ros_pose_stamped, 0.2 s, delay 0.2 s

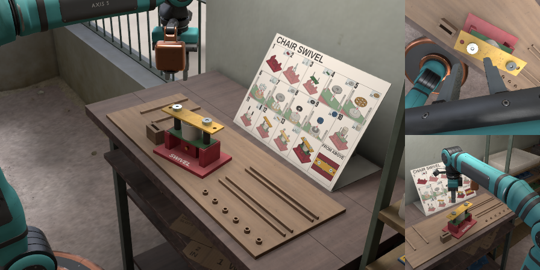R 514 -88 240, 0 0 -100, 69 -72 0, 35. Camera -212 -989 757, 57 63 -52, 74 -67 0
pose: {position: {x: 0.5135, y: -0.0880, z: 0.2396}, orientation: {x: -0.927, y: -0.374, z: -0.001, w: 0.001}}
gripper: {position: 0.0349}

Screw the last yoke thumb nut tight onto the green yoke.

finished: true
